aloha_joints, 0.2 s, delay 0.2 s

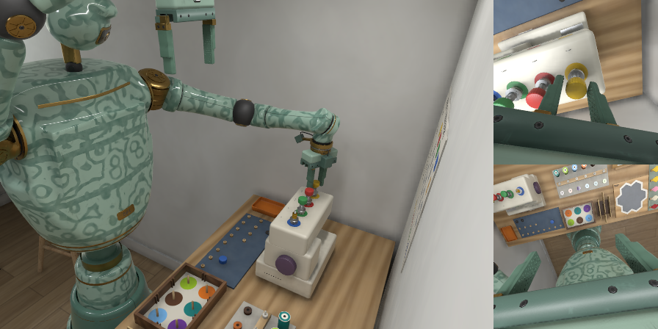R joints 149 0 -104 57 -90 137 -172, 382 11 712, 6 0 -100, 0 -100 0, 110. L joints 64 47 -48 64 106 -121 -160, 539 441 280, 1 -1 -100, 50 87 -1, 35. Torso joints 430. Base. Camera 801 -520 847, -42 78 -46, 87 50 4
[1.125, 0.827, -0.833, 1.124, 1.852, -2.119, -2.797, 0.32, 2.600, -0.008, -1.812, 1.001, -1.576, 2.391, -3.005, 1.00, 0.430, 0.000, 0.000, 0.000]

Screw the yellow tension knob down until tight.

[1.160, 0.847, -0.910, 1.131, 1.876, -2.077, -2.106, 0.32, 2.602, -0.010, -1.814, 0.996, -1.577, 2.395, -3.010, 1.00, 0.429, 0.000, 0.000, 0.000]
